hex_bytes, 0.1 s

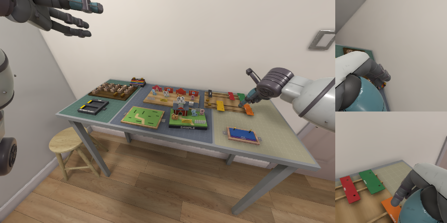R 442 387 574, -20 90 38, 89 0 45, 35, tips 21 19 153, 21 96 154, 9 54 92. L -227 8 443, 72 21 67, 69 -33 -64, 119, tips 21 14 152, 30 -130 154, 6 -130 154. Base. Camera 454, 0 62 79, 100 0 0

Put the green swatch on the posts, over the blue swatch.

8998B88527A27FB8CFB4A800800800800800800800800800800800800800800800000800800800800800800800800800800800800
